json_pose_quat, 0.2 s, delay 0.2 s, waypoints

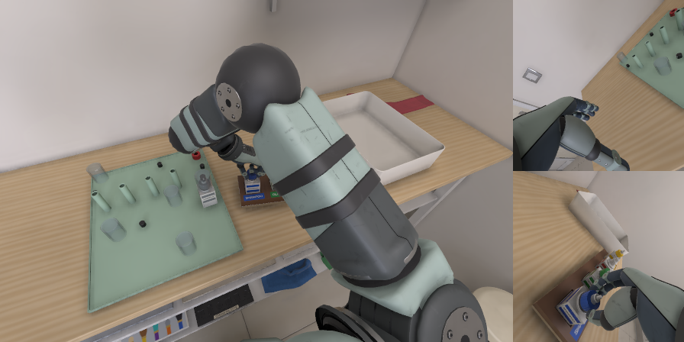R 489 -268 99, -1 0 -100, -35 -94 0, 20, tips 5 23 103, 22 56 105, 5 55 105, -9 35 48. L 457 327 203, 0 0 -100, -100 0 0, 81, tips 13 10 103, 18 -89 104, 3 -89 105, -11 -90 102. Base. Head -33 48. Camera 120 -42 598, 56 -36 -75, -54 -84 0
{"right": {"position": [0.489, -0.268, 0.099], "rotation": [0.001, -0.984, 0.176, 0.004], "gripper": 0.020, "thumb": [0.005, 0.023, 0.103], "index": [0.022, 0.056, 0.105], "middle": [0.005, 0.055, 0.105], "ring": [-0.009, 0.035, 0.048]}, "left": {"position": [0.457, 0.327, 0.203], "rotation": [0.001, 0.707, -0.707, 0.000], "gripper": 0.081, "thumb": [0.013, 0.010, 0.103], "index": [0.018, -0.089, 0.104], "middle": [0.003, -0.089, 0.105], "ring": [-0.011, -0.090, 0.102]}, "base": [0.000, 0.000, 0.000], "head": [-0.574, 0.845]}

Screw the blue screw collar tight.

{"right": {"position": [0.489, -0.268, 0.098], "rotation": [0.005, -0.989, 0.149, 0.003], "gripper": 0.029, "thumb": [0.007, 0.017, 0.103], "index": [0.021, 0.062, 0.106], "middle": [0.005, 0.061, 0.105], "ring": [-0.009, 0.035, 0.049]}, "left": {"position": [0.457, 0.327, 0.204], "rotation": [0.000, 0.707, -0.707, 0.000]}, "base": [0.000, 0.001, 0.001], "head": [-0.571, 0.845]}
